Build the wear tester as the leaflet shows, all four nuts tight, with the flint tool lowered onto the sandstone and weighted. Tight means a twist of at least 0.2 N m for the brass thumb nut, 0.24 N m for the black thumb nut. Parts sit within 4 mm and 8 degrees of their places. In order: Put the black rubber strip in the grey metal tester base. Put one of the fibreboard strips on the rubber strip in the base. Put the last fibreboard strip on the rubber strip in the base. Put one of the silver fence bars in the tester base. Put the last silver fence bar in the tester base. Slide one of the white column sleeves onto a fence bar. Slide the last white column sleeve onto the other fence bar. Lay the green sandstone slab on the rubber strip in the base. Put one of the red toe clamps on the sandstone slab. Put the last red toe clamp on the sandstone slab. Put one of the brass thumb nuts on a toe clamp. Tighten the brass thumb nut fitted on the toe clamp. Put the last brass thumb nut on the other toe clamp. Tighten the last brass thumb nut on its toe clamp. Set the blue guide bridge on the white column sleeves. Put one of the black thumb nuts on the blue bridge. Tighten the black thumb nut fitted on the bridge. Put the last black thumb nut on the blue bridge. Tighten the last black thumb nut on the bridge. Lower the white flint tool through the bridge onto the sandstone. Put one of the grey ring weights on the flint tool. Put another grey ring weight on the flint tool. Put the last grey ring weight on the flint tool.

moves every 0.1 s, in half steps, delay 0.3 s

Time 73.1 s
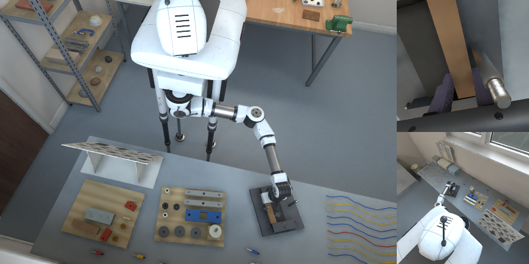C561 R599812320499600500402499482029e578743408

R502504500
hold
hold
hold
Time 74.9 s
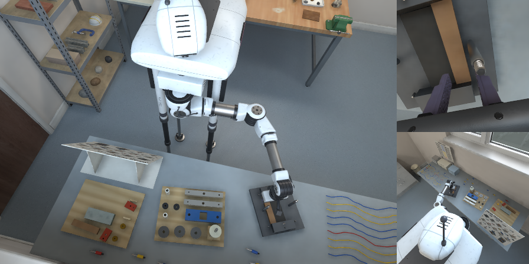C561 R597800320499600500401499484038e578737408

R363482480500538502500
R361496480500538502500
R361502480500538500500
R362504478500538500500e489506445
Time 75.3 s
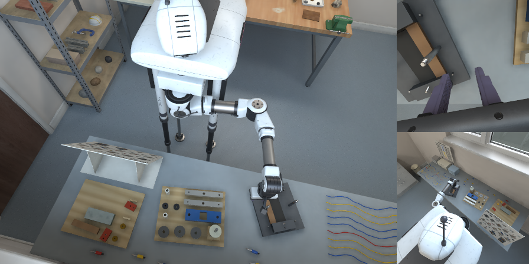C561 R577784317500600500400500504038e578729408

R362504478502538502500
R361504480502538502500
R361504481500538502500
R361504480500538500500
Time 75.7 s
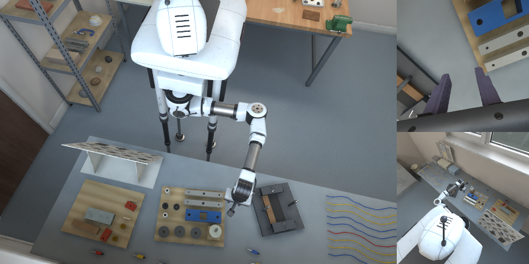C561 R548784313500600500405500531038e576728400

R361502480500538500500
R361504480500538502500
R361504480500538502500
R361504480500538502500
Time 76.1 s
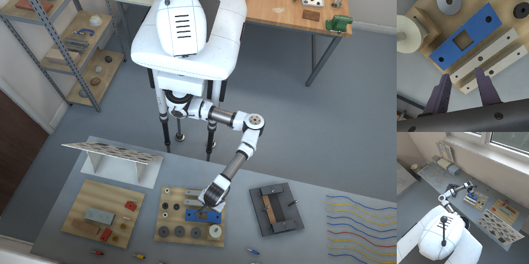C561 R520785309500600500417500556038e571728384

R361502480498538500500
R364502478498538500500e417506412
R363502480500538500500e409512414
R361504480500538502500e401506421
